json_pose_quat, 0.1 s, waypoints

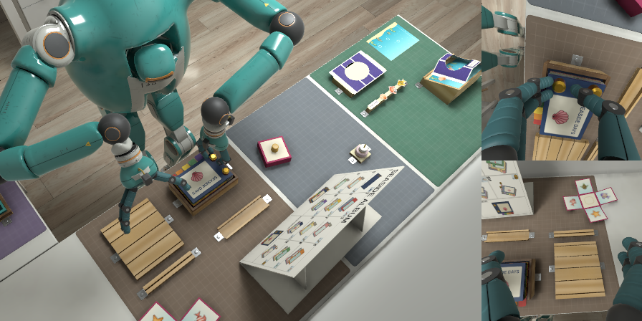R 489 -254 994, 63 -3 -77, -1 -100 3, 126, tips 0 -93 133, 12 92 135, -12 91 135. L 407 -6 880, -1 0 -100, 99 15 -1, 25, tips 0 22 145, 12 -21 146, -12 -21 147. Base. Camera 914 -427 2016, -34 36 -87, 65 76 6
{"right": {"position": [0.489, -0.254, 0.994], "rotation": [0.016, 0.942, -0.001, 0.337], "gripper": 0.126, "thumb": [0.000, -0.093, 0.133], "index": [0.012, 0.092, 0.135], "middle": [-0.012, 0.091, 0.135]}, "left": {"position": [0.407, -0.006, 0.880], "rotation": [0.003, -0.650, -0.760, 0.003], "gripper": 0.025, "thumb": [0.000, 0.022, 0.145], "index": [0.012, -0.021, 0.146], "middle": [-0.012, -0.021, 0.147]}, "base": [0.000, 0.000, 0.000]}

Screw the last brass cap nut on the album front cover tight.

{"right": {"position": [0.489, -0.253, 0.994], "rotation": [0.014, 0.942, -0.002, 0.336], "thumb": [0.000, -0.094, 0.134]}, "left": {"position": [0.406, -0.004, 0.879], "rotation": [0.004, -0.372, -0.928, 0.001], "gripper": 0.026, "middle": [-0.012, -0.020, 0.146]}}
